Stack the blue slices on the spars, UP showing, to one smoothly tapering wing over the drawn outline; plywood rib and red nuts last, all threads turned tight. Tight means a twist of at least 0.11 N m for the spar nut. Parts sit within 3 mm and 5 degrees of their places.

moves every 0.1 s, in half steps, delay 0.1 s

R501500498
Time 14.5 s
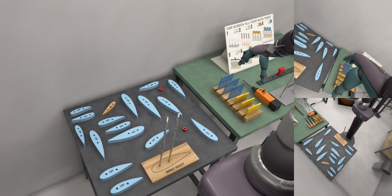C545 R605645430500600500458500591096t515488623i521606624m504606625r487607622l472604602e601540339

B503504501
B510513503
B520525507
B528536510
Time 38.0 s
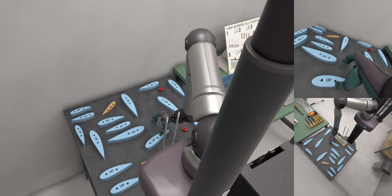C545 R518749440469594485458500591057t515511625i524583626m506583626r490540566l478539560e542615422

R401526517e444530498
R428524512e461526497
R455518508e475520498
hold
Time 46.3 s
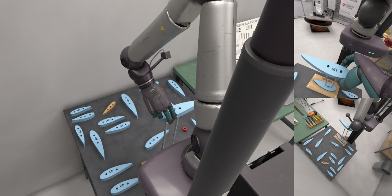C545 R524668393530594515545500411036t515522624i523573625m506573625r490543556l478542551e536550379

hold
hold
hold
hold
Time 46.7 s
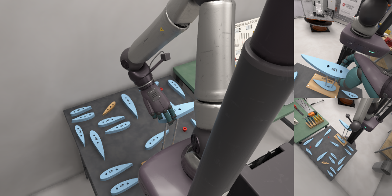C545 R524669393530594515545500411036t515522624i523573625m506573625r490543556l478542551e536551380

R504524501
R505544504
R505542504
R503520499
R501504492
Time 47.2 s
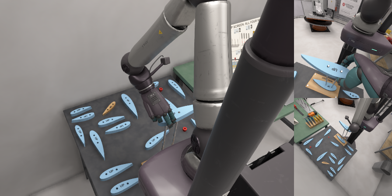C545 R525674393531594515545499411036t515523624i523574625m506573625r490543556l478542551e534554384

R498502487
R496502492
R497500501
R506498502500500500500
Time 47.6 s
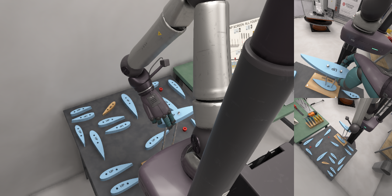C545 R524675392531594515545500411036t515522624i524573625m507573625r490543556l478542551e534554384

R511500498
R509502497
R501506498
hold
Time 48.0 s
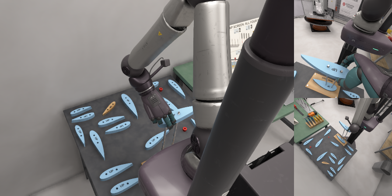C545 R525675392530594516545500411036t515522624i523573625m506572625r490543556l478542551e534554384

hold
Rt502519496i500491499m499491498
hold
R503500499i500491498
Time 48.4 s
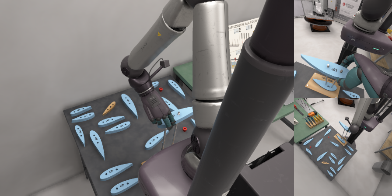C545 R525676392531594515545500411036t515522624i524573626m506573626r490543556l478542551e534554385

Rt502515497i500492498m499493498
hold
Ri499493499
Rm500493498
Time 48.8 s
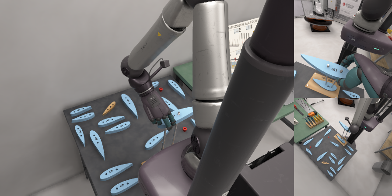C545 R525676392531594515545500411036t515522624i525573625m505573626r490543556l478542551e534554385

hold
hold
R503518499
R503550499
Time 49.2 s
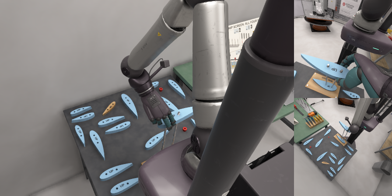C545 R525677392531594515545500411037t515522624i524573625m505573626r490543556l478542551e534555385

R503588499
R503616499
R503632499t501518496i499491498m500491497
R503640499t501520495i499490498m500490497
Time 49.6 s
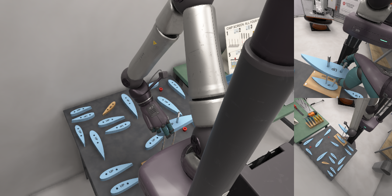C545 R525697393531594515545500411036t515522624i524573625m506573626r490543556l478542551e527567397

R503642499t502523494i499489498m500489496
R503642497
R503642497
R503642499
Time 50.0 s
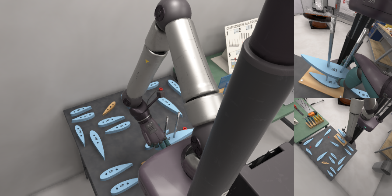C545 R525718393531594515545499411036t515522624i524573625m506572625r490543556l478542551e519587409

R503642499
R503642499
R503626499
R503596499
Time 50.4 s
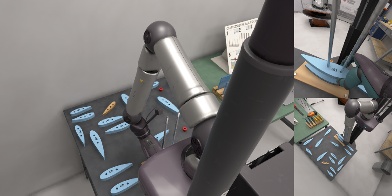C545 R525742393531594515545499411036t515522624i524573625m506572625r490543556l478542551e513610415

R503564499
R503536499
R503520499t501516497i499493499m500493498
hold
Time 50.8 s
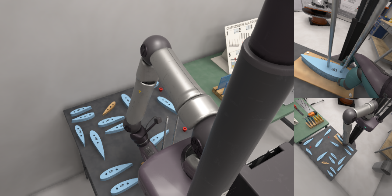C545 R525751393531594515545500411036t515522624i524573625m506572625r490543556l478542551e512618415

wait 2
Rt501513497i499494499m500494498
Rt500504499i500498499m500498499
R503498499t500499500i500501500m500501500
Rt500497500i500503500m500503500
Rt500495500i500505500m500505500
Rt500490500i500510500m500510500r500498504l500498504
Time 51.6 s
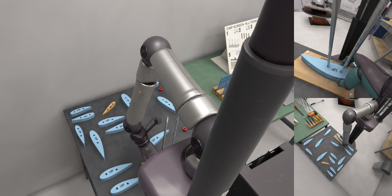C545 R525751393531594515545500411042t515519624i524576625m506575625r490543556l478542551e512618415

Rt500492500i500506500m500507500r500499503l500499503
Rt500496500m500503500r500498507l501498506
R497496497i500499500r500499504l501500503
R480476491500496500500r500500504l500500503
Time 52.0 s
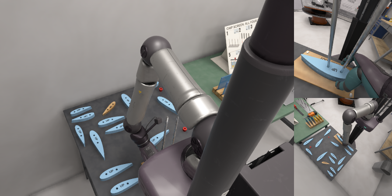C545 R525751393531594515545500411057t515511624i524583625m506582625r490541561l478540556e512618415

R456454487500490500500r500500502l500500502
R432434502500472500500r500500502
R417428527500456500500m501500500
R418440567500444500500r500500502l501500501
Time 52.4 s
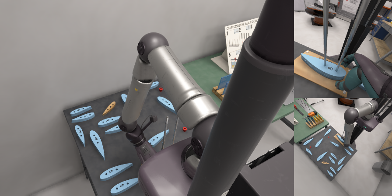C545 R515741393528594519556500417056t515511624i524582625m506582625r490541564l478540558e506610411

R428460600500438500500r500499501e454476468
R446482623500436500500r500499501
R457498633500436500500r500499501l500499501
R464508638502436501500
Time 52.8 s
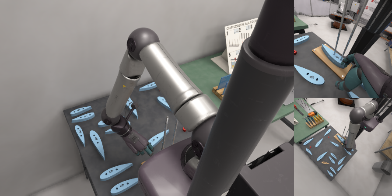C545 R505737409521594527579500439056t515511624i524582625m507582625r490540566l479540559e500608407

R470516640502436501500
R472522640502434501500
R474526641502434501500
R476530642502434501500
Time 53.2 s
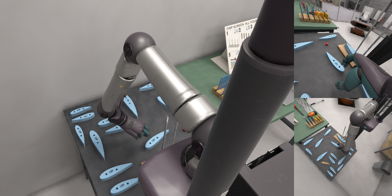C545 R498739433509594532596500472056t515511624i524582625m507582625r490540566l479539560e499613408

R477532642502434501500e498546506
R478534640502434501500
R476536640502434501500
R476538642502438501500
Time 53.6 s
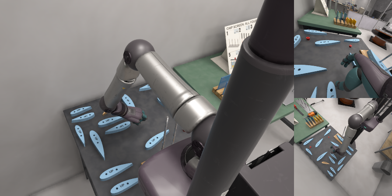C545 R493745457497594533600500510056t515511624i524582625m507582625r490540566l479539560e500621409

R476538640502442501500
R478534630502458501500
R481530612502474501500
R485524588
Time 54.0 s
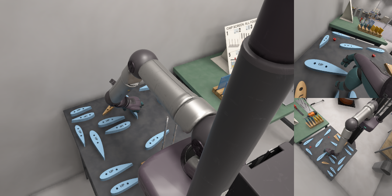C545 R487752482487594531591500540056t515511624i524582625m507582625r490540566l479539560e504634411

R492518563
R498510537
R501504517
hold
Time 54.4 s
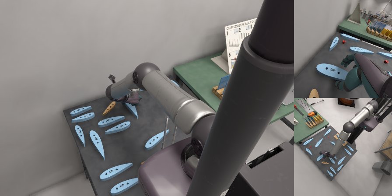C545 R486754490486594531591499542056t515511624i524582625m507582625r490540566l479539560e507643411

hold
hold
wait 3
R504520499500498500500t500503500i500499500m500498500
R506536500t501511499i500495500m499495499r500500498l500501498
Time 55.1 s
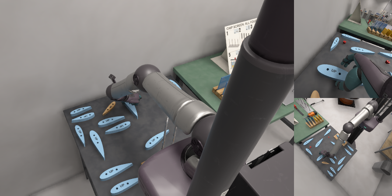C545 R486754490486594531591500542055t515511624i524582625m507582625r490540566l479539560e507644411

R506540500t500504500i500498500m500498500r500500499l500501500
R504524501t501512499i499493500m500494499r500501498l500501498
Rt500496501i500501500m500501501r500500501l500500501
Rt500496500i500501500
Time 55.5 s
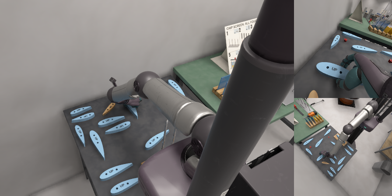C545 R487760491486594531590500543041t515521624i523577626m506577625r490540565l478540558e507651409

hold
Rm500501500
hold
hold
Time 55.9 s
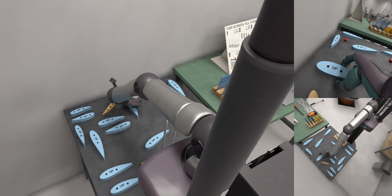C545 R487760491486594531590500543049t515515624i524579625m506579626r490540566l478539560e507651409

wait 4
Rt500512500i500488500m500488500
hold
Rt500512500i500488500m500488500
R501498496t500504499i500499499m500500499
Rt501514496i499496498m500497497r500500498l501500498
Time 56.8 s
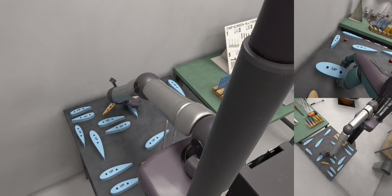C545 R487760491486594531590500543036t515519625i524571626m506571627r490540566l478539560e507651409

Rt502523494i499492497m500493496r500500497
R501486498m499491496l501500497
R503462499t502522494i499487497m499488496r500500497
R509444486r500500497l501500498e492420518
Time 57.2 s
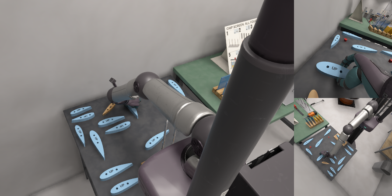C545 R486757490486594531590500543034t515523624i524572625m506572625r490540562l479539556e507648410

R523438463r500500497l500500498e490386516
R539436433500498500500m500489497r500500497l500500498
R553428410500494500500
R562418396500486500500r500501497l500501498
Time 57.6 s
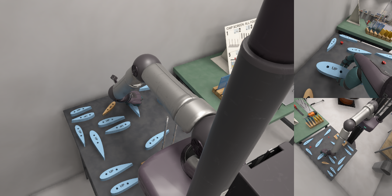C545 R491748482485594531590500544034t515523624i524572625m506571625r491540559l479540554e505627412

R565410387498470499500
R565406387498456499500
R561404388498446499500r499501499l500501498
R558402391496442499500e526370467
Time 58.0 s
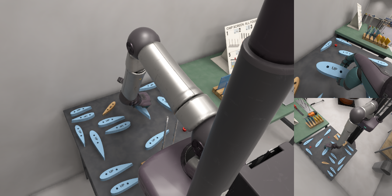C545 R501732464479594528578499563034t515523624i524572625m506571625r490541557l479541552e501601406

R552396391496438499500
R546390395497434501500r500501499l500501499
R538384399497432501500
R533378403499430502500
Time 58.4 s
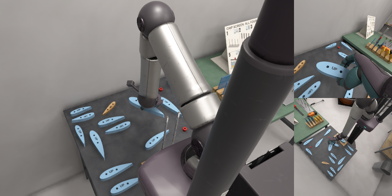C545 R509714446471594517550500586034t515523624i524572625m506571625r490542556l478542551e514579402

R531372409499430502500
R531370413499432502500
R536372419499432502500
R538378424499436502500
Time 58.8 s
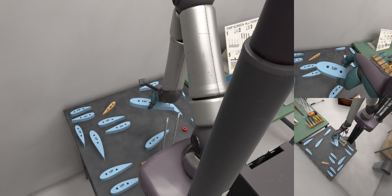C545 R514693431466594504514501599034t515523624i524572625m506571625r490542556l478542551e536558390

R541392434502442501500
R544408445502450501500
R545424454500456500500
R545434460500460500500
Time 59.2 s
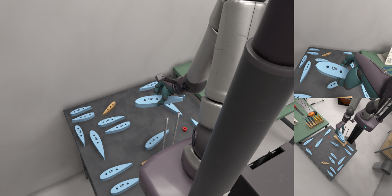C545 R520676420466594494483500599034t515523624i524572625m506571625r490542556l478542551e556546370

R550440464501464498500
R553448463501466498500
R558454460500470500500
R560464461498476499500
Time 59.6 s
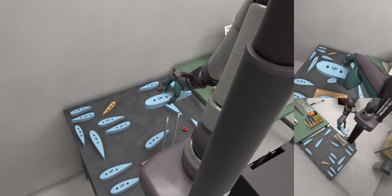C545 R530666412468594488462500593034t515523624i524572625m506571625r490542556l478542551e560541355

R556478464498484499500
R548490472
R529496482
R515498492
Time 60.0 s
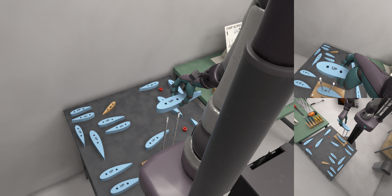C545 R537664407469594485458500591034t515523624i524572625m506571625r490542556l478542551e558540350

hold
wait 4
R500500500
R499502502
hold
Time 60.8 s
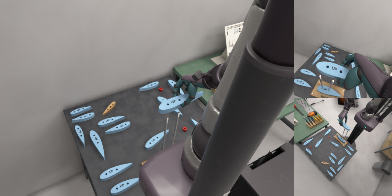C545 R537664407469594485458501591034t515523624i524572625m506571625r490542556l478542551e559540350

hold
hold
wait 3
R502502475
R503504454
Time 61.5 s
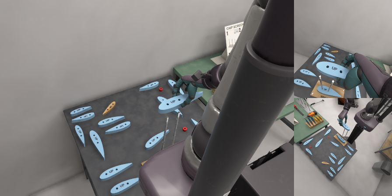C545 R537665408469594485458500591034t515523624i524572625m506571625r490542556l478542551e559540350

R502508450
R500510462
R500510481
R502510494
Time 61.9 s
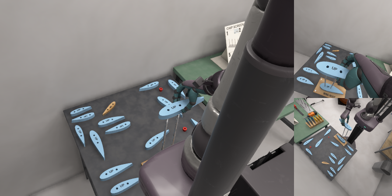C545 R537666400469594485458500591034t515523624i524572625m506571625r490542556l478542551e557540348

R501510498
R501510498
R501512498
R501512498
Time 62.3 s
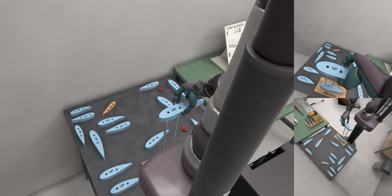C545 R537668400469594485458500591034t515523624i524572625m506571625r490542556l478542551e559540350

hold
hold
hold
hold
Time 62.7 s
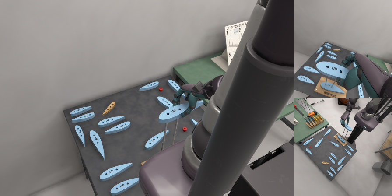C545 R537669400469594485458500591034t515523624i524572625m506571625r490542556l478542551e560541351

R501524504
R502544507
R503542505
R502520501
R500504494t502523494i498489498m500491498r500501500
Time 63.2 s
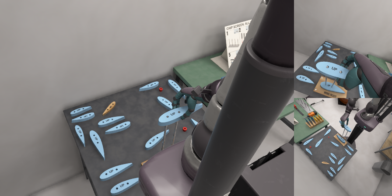C545 R537675400469594485457501590034t516521624i524571625m507570625r490542556l478542551e567543358

R498500489
R496500494
R497498503
R503500503
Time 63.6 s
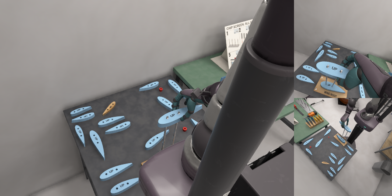C545 R537675400469594485458501591034t515522624i524572626m507571626r490543556l478542551e566543358

R511500498
R508504496
R501508498
R498508499
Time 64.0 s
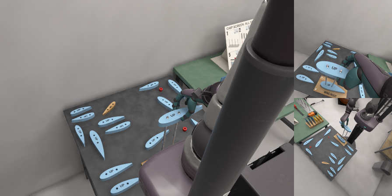C545 R538675400469594485458500591034t516523624i524572626m507572626r490543556l478542551e567544359

hold
hold
hold
R498516499t501522494m499489496
